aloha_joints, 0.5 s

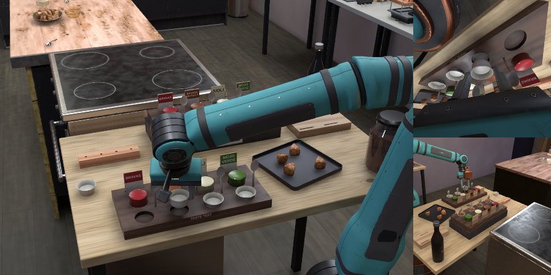R joints -66 -19 127 -25 74 99, 301 310 886, 37 -18 -91, 44 90 0, 49. Camera -599 651 1587, 79 -36 -50, -42 -91 0
[-1.147, -0.334, 2.218, -0.439, 1.299, 1.728, 0.45]

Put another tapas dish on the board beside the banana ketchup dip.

[-1.149, -0.320, 2.261, -0.447, 1.248, 1.754, 0.42]
